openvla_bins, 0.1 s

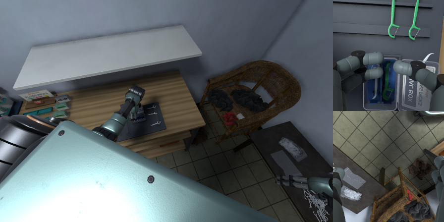R 555 325 534, 0 53 85, -91 -35 21, 126, tips 0 -75 146, 12 74 147, -12 74 147. L -242 34 882, -34 58 74, -28 -81 51, 12, tips 0 15 130, 12 -14 130, -12 -14 131. Base. Head 24 58. Camera 818, 0 -53 -85

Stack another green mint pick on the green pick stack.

127 128 128 128 128 128 255 128 128 128 128 128 128 128 128 128 110 132 127 134 144 120 26 128 128 128 128 128 128 128 128 128 128 128 128 128 128
